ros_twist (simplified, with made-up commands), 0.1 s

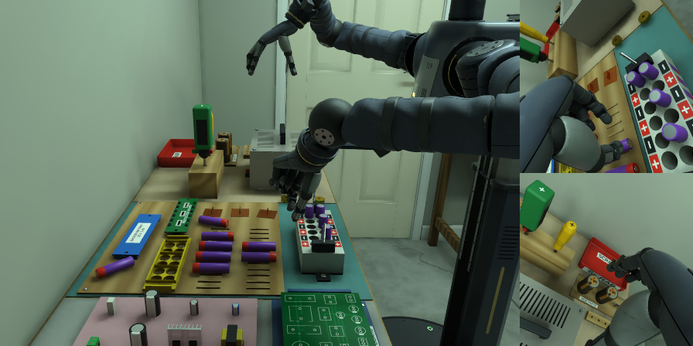R 484 -155 287, 0 0 -100, 100 0 0, 96, tips 15 -12 123, 21 106 124, 4 106 125, -13 107 122, -28 104 102. L 424 311 91, 21 2 -98, -23 97 -3, 13, tips 15 -28 124, 15 -67 126, 6 -44 73, -10 -40 66, -22 -39 59. Base. Camera 443 1026 430, 6 -93 -35, -100 -6 1

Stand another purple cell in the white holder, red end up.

right_twist: {linear: {x: 0.000, y: 0.000, z: 0.000}, angular: {x: 0.00, y: 0.00, z: 0.00}}
right_gripper: {position: 0.096}
right_thumb: {thumb_x: 0.000, thumb_y: 0.000, thumb_z: 0.000}
right_index: {index_x: 0.000, index_y: 0.000, index_z: 0.000}
right_middle: {middle_x: 0.000, middle_y: 0.000, middle_z: 0.000}
right_ring: {ring_x: 0.000, ring_y: 0.000, ring_z: 0.000}
right_little: {little_x: 0.000, little_y: 0.000, little_z: 0.000}
left_twist: {linear: {x: 0.218, y: -0.054, z: -0.045}, angular: {x: 0.09, y: -0.30, z: -0.27}}
left_gripper: {position: 0.013}
left_thumb: {thumb_x: 0.000, thumb_y: 0.000, thumb_z: 0.000}
left_index: {index_x: 0.000, index_y: 0.000, index_z: 0.000}
left_middle: {middle_x: -0.001, middle_y: 0.002, middle_z: 0.009}
left_ring: {ring_x: 0.000, ring_y: 0.000, ring_z: 0.000}
left_little: {little_x: 0.000, little_y: 0.000, little_z: 0.000}
cmd_vel: {linear: {x: 0.000, y: 0.000}, angular: {z: 0.00}}
